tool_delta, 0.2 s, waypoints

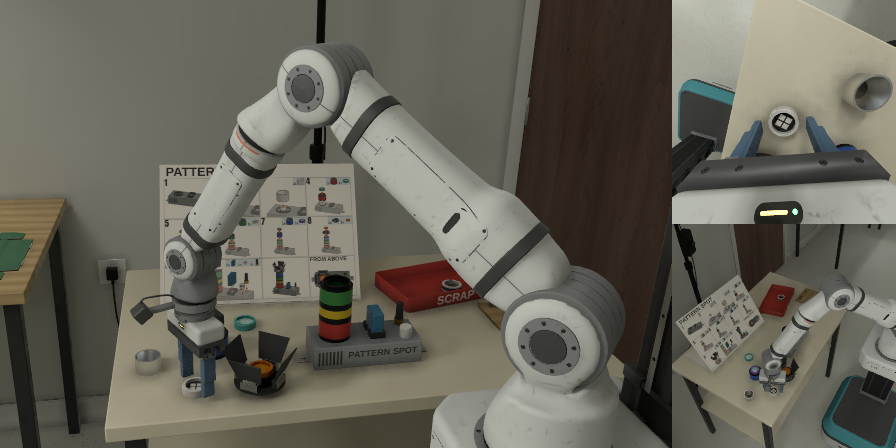R -207 644 999, 0 100 0, -62 0 79, 62. Base. Camera 666, 1 34 94, 100 -4 0

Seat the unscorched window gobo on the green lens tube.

R500500504500500500500
